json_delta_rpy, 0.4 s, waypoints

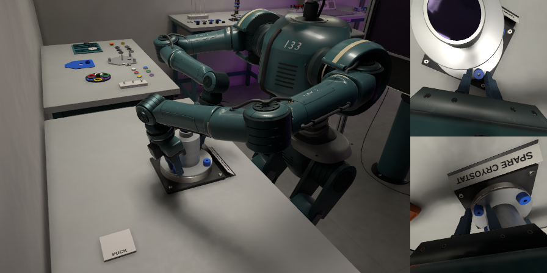R 344 -55 54, 29 -2 -96, 8 100 1, 31. L 444 39 52, -28 -6 -96, -23 97 1, 28. Base. Camera 676 739 593, -36 -78 -51, -91 40 2

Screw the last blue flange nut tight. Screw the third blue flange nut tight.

{"right": {"position": {"x": -2.7, "y": -3.0, "z": 20.5}, "rotation": {"roll": -0.1, "pitch": 0.1, "yaw": 0.1}, "grip": 0.25}, "left": {"position": {"x": 3.2, "y": 3.9, "z": 25.4}, "rotation": {"roll": 0.1, "pitch": -0.1, "yaw": 0.2}}, "base": {"forward": 0.3, "left": 0.0, "turn_left": 0.0}}
